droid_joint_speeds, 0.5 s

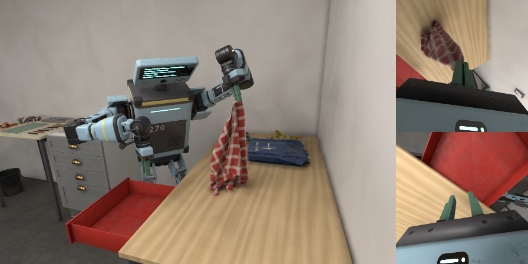R joints 110 41 -82 104 89 -96 -35, 494 -195 985, 1 0 -100, -99 -12 -1, 30. L joints 144 36 -87 84 93 -103 -28, 562 228 1265, 39 9 -92, 89 22 40, 3. Torso joints 439. Base. Camera 1498 -334 1448, -89 35 -29, 38 93 -5

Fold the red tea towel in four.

[0.00, 0.01, 0.00, 0.00, 0.00, 0.00, -0.01, 0.72, 0.00, -0.01, 0.00, 0.00, 0.00, 0.00, 0.01, 1.00, 0.000, 0.003, 0.039, 0.402]
